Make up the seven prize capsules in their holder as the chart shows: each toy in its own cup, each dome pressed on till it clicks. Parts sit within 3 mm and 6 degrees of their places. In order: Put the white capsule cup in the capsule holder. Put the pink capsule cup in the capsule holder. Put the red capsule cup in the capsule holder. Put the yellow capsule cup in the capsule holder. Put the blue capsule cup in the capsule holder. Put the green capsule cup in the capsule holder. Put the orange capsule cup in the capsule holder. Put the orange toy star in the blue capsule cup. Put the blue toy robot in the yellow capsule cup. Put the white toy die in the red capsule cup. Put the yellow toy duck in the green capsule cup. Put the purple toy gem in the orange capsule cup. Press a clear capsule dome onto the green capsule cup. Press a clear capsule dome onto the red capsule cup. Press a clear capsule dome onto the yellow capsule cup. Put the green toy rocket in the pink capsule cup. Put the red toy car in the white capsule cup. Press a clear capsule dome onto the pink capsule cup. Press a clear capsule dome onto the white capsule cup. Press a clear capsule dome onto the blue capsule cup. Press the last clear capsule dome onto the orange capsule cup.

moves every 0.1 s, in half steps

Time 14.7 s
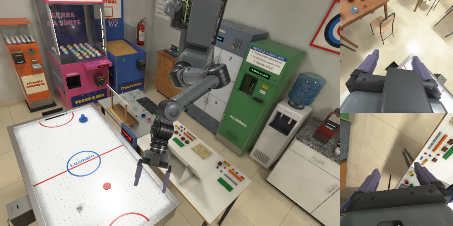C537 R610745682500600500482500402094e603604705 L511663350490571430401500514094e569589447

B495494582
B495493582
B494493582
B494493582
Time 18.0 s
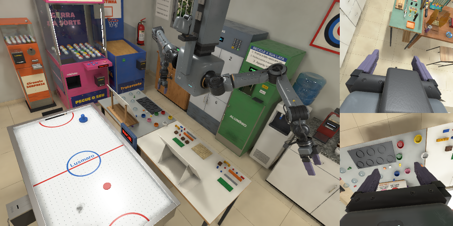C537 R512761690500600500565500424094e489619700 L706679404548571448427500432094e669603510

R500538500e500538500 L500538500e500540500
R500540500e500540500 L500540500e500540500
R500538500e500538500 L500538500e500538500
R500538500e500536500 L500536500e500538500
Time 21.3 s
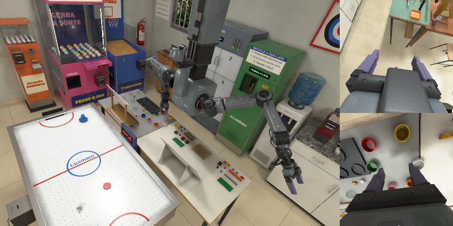C537 R522808662500600500565500424066e478688697 L706720404548571448427500432094e668646510

R531520412
R530524418
R521538441
R510548469
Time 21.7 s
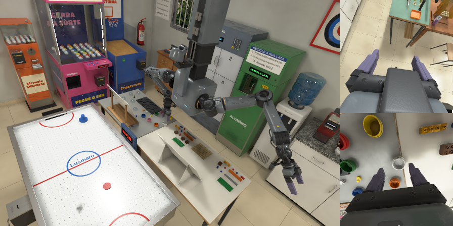C537 R529815643500600500565500424066e476710692 L706720403548571448427500432094e668646510

R502536488
R500516498
R500506502
R500502500
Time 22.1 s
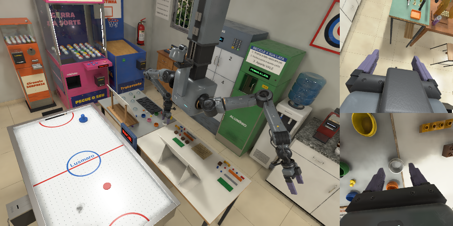C537 R529820641500600500565500424066e476714690 L706720404548571448427500432094e668646510

hold
hold
R498520500
R496538499
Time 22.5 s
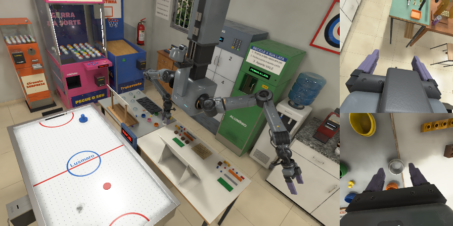C537 R529823641500600500565500424066e476715689 L706720404548571448427500432094e668646510

R496540499
R498530500
R500516500
hold
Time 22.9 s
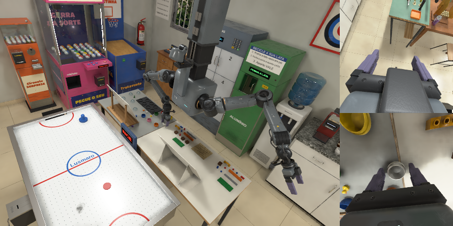C537 R528829641500600500565500424066e476719687 L706720404548571448427500432094e668646510

hold
R500500500500500498477
hold
hold
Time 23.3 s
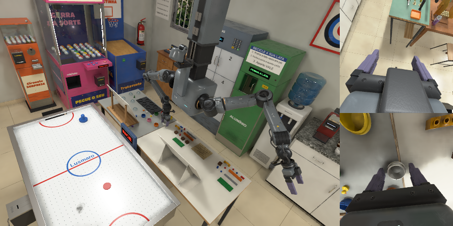C537 R528829641501600500565500424066e476718687 L706720404548571448427500432094e668646510

hold
hold
hold
hold
hold
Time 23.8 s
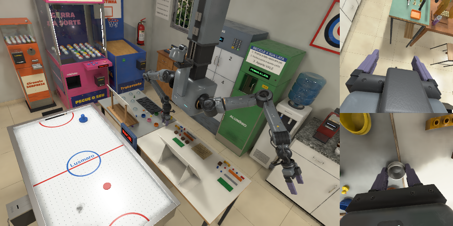C537 R528829641501600500565500424048e476718687 L706720404548571448427500432094e668646510

R500496502500500500494
R492480511
R481464525
R462466552
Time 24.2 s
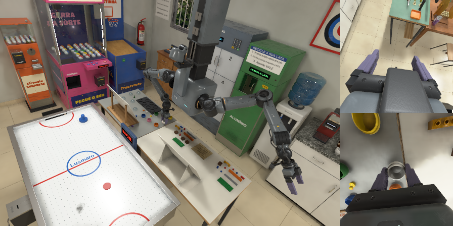C537 R527824644501600500565500424048e475712690 L706720403548571448427500432094e668646510

R446478573
R437484584
R437488584
R437490584
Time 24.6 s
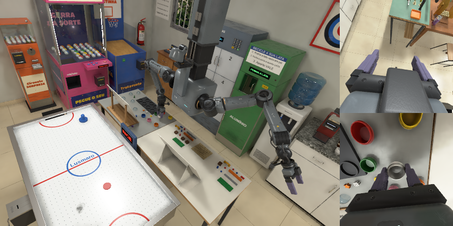C537 R512820663501600500565500424048e476691696 L706720404548571448427500432094e668646510

R437490584
R437492586
R435494585e519450508
R437496584e519460508
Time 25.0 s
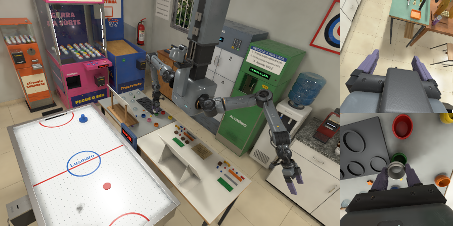C537 R498819682501600500565500424048e480677698 L706720404548571448427500432094e668646510

R437496586
R435498585
R438502582
R443510577
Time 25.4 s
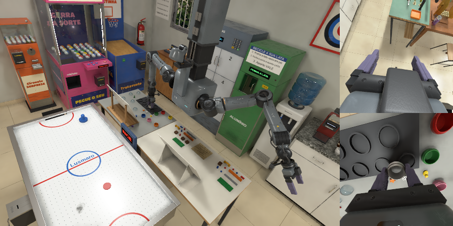C537 R484819700501600500565499424048e481673699 L706720404548571448427500432094e668646510

R451516564
R473514536
R492508511
R500504500
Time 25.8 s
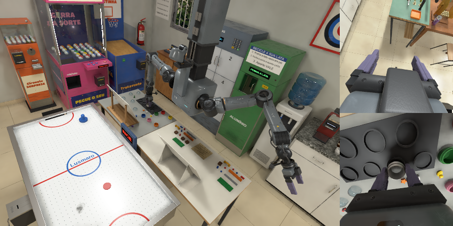C537 R479821707501600500565499424048e480676698 L706720404548571448427500432094e668646510

hold
R500500500
hold
R500502498
R500510500
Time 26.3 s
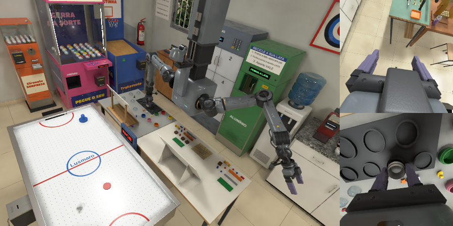C537 R479821707501600500565500424048e480676698 L706720404548571448427500432094e668646510

R500518502
R500520500
R500516500
R500510500
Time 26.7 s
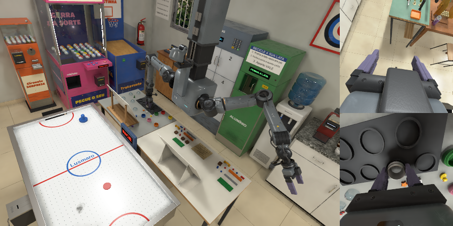C537 R479825707501600500565500424048e479680698 L706720404548571448427500432094e668646510

hold
hold
R500500500500500502515
hold
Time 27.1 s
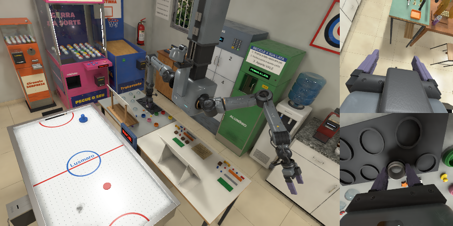C537 R479826707500600500565500424048e479680698 L706720404548571448427500432094e668646510

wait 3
R500500500
hold
hold
R501472496500500500504
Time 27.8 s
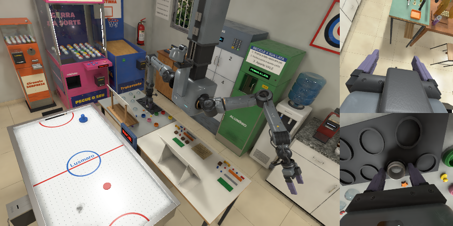C537 R479826707500600500565500424063e479680698 L706720404548571448427500432094e668646510

R501448486
R505452452
R512472413
R514488393
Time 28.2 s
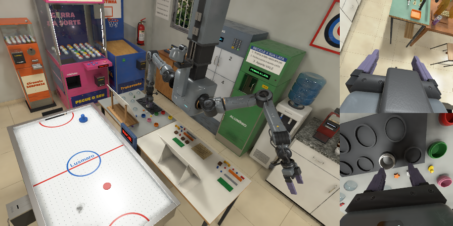C537 R480816697500600500565500424063e482671699 L706720404548571448427500432094e668646510

R514494391
R516496393
R516498393
R514504391
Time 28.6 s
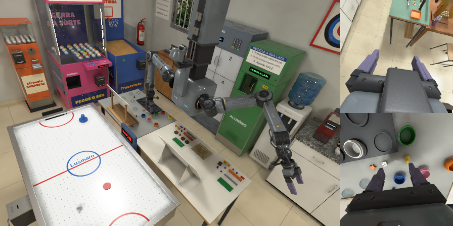C537 R484815673500600500565500424067e480674698 L706720404548571448427500432094e668646510

R514508393
R515514399
R512520415
R505518450
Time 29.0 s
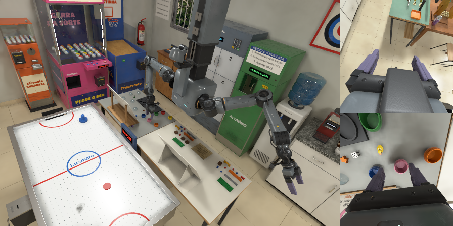C537 R487818651500600500565500424067e475686696 L706720404548571448427500432094e668646510

R503510484
hold
hold
hold
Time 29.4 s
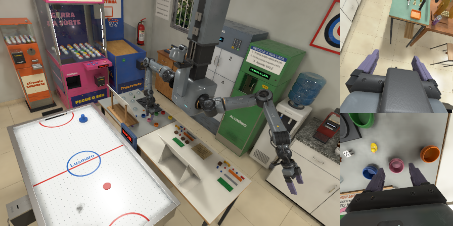C537 R487820649500600500565500424067e474689695 L706720404548571448427500432094e668646510

R500522500
R498540500
R500540498
R500530500
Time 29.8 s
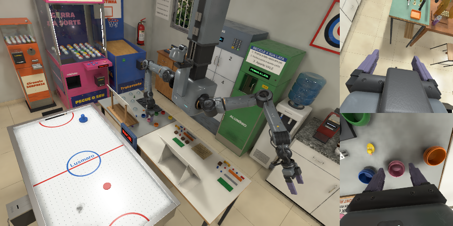C537 R487826649500600500565500424067e473694693 L706720404548571448427500432094e668646510

R500516502
hold
hold
R500500500500500500477
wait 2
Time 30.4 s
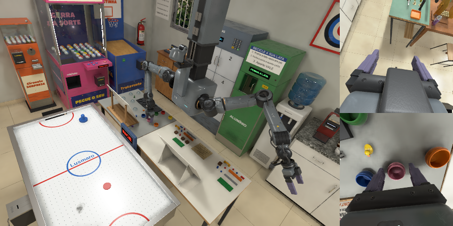C537 R487828649500600500565500424067e472696693 L706720404548571448427500432094e668646510

hold
hold
hold
R500496502
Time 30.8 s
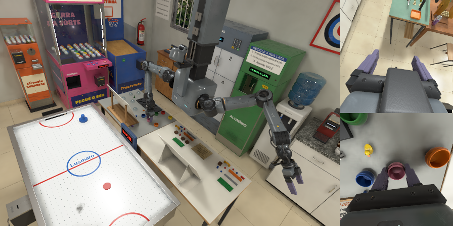C537 R487828649500600500565500424047e472696693 L706720404548571448427500432094e668646510

R500478512
R499460528500500500496
R499462559
R499472589
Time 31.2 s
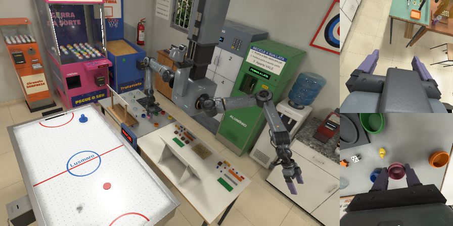C537 R487821658500600500565500424047e475687696 L706720404548571448427500432094e668646510

R500480606e529436518
R500484608
R499488606
R500490608
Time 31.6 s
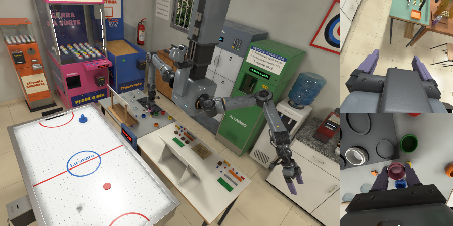C537 R487818682500600500565500424047e480675698 L706720404548571448427500432094e668646510

R500490608
R500492608
R500494606
R500496608
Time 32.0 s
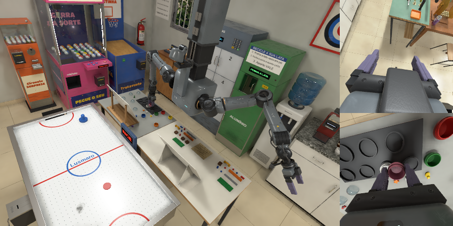C537 R487816706500600500565500424047e482671698 L706720404548571448427500432094e668646510

R500498608
R499504604
R500520577
R501532547
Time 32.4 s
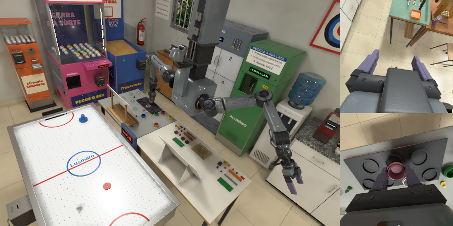C537 R487819726500600499565500424047e480677698 L706720404548571448427500432094e668646510

R500524520
hold
R500500502
hold
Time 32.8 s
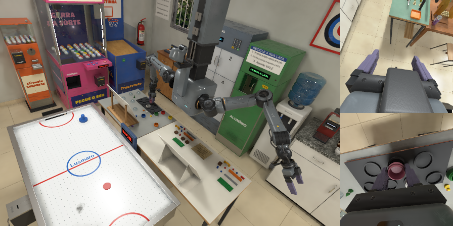C537 R487821727500600500565500424047e479681698 L706720404548571448427500432094e668646510

R500502498
R500510500
R502518502
R502520500
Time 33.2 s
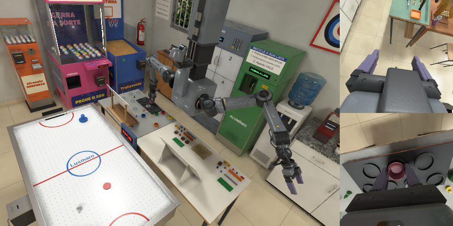C537 R487823727500600500565500424047e479683698 L706720404548571448427500432094e668646510

R500518500
hold
R500502500
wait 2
R500500500500500500516
hold
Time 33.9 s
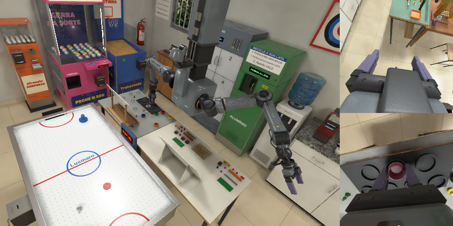C537 R487825727500600500565500424047e478686698 L706720404548571448427500432094e668646510

hold
hold
hold
hold
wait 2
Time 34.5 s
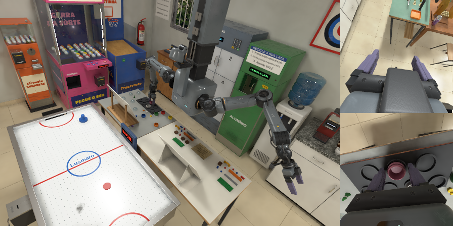C537 R487825727500600500565500424063e478686698 L706720404548571448427500432094e668646510

R500474500500500500504
R505450493
R528454471
R553472443
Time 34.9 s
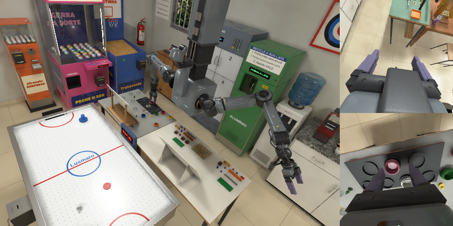C537 R491817723500600500565500424067e480677698 L706720404548571448427500432094e668646510

R567486427e513474505
R567492425e509488504
R567496425
R569500425
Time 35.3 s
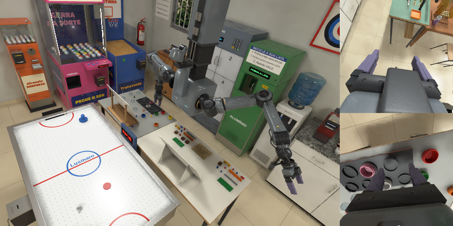C537 R506815706500600500565500424067e481674699 L706720404548571448427500432094e668646510

R569504423e485530495
R567508427
R562516432
R551522443
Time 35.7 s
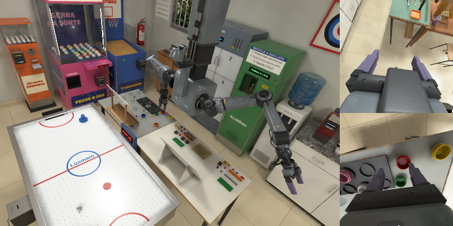C537 R520818691500600500565500424067e479683698 L706720404548571448427500432094e668646510

R533516467
R510510490
hold
hold
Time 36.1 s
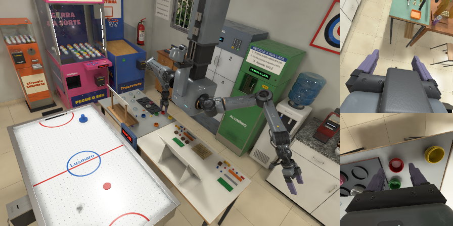C537 R522820688500600500565500424067e478689698 L706720404548571448427500432094e668646510

hold
R500522502
R498540502
R498540500
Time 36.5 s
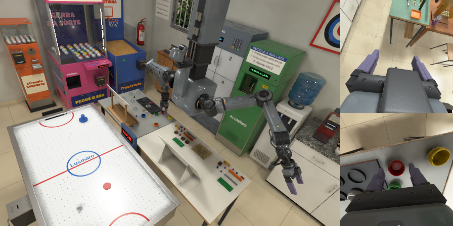C537 R522825688500600500565500424067e478693697 L706720404548571448427500432094e668646510

R500530500
R500516502
R500504500
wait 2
R500500500500500500477
hold
